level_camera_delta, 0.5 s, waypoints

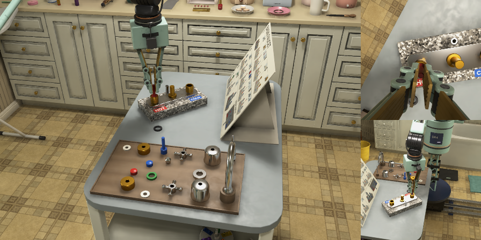R -115 654 1185, 0 100 0, 98 0 19, 9. Base. Camera 765, -1 56 83, 100 3 0

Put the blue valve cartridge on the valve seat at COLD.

R500482500500500500511 B500500500
